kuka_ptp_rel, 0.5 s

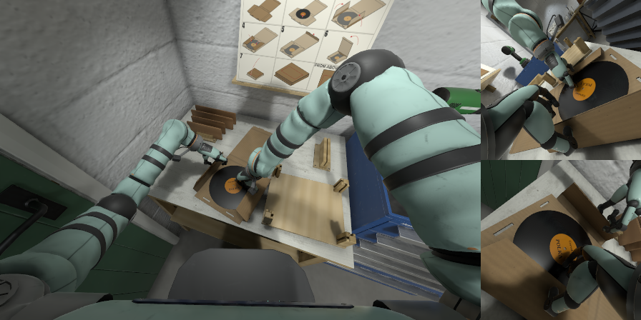R joints 111 15 -139 98 61 -13 82, 402 -21 11, -18 -25 -95, 55 77 -31, 27, tips 13 12 91, 13 66 91, 5 37 63. L joints 40 24 -20 77 110 -103 -37, 486 105 56, -2 -16 -99, 11 98 -16, 27, tips 13 -12 90, 13 -67 92, 5 -37 62. Torso joints 293. Base. Head 1 49. Camera 110 3 593, 60 1 -80, 2 -100 0

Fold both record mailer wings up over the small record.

R: PTP_REL {A1 0.11, A2 -0.07, A3 -0.06, A4 -0.01, A5 0.09, A6 0.09, A7 -0.02}
R: GRIP(27.9)
R: SET_thumb({thumb_x 1.3, thumb_y -0.6, thumb_z 0.3})
R: SET_index({index_x -0.3, index_y 1.0, index_z -0.3})
L: PTP_REL {A1 -0.22, A2 -0.35, A3 -0.33, A4 0.90, A5 -0.53, A6 0.34, A7 0.73}
L: SET_thumb({thumb_x 1.2, thumb_y 0.7, thumb_z 0.9})
